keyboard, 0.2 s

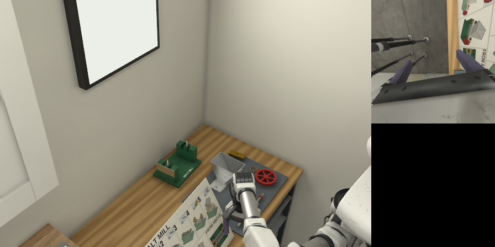R 209 1198 884, 5 97 -26, -84 18 51, 110. Base. Camera 1432, 1 62 79, 100 -1 0

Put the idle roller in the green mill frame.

B 1 -1 0.0
